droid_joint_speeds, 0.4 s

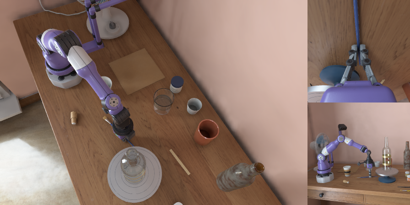R joints -15 46 81 0 53 -3, 384 100 764, 0 0 -100, -30 95 0, 5. Camera 657 28 1605, -38 25 -89, 48 88 5

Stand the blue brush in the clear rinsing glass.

[-0.01, -0.15, 0.04, 0.00, 0.06, 0.01, 1.00]
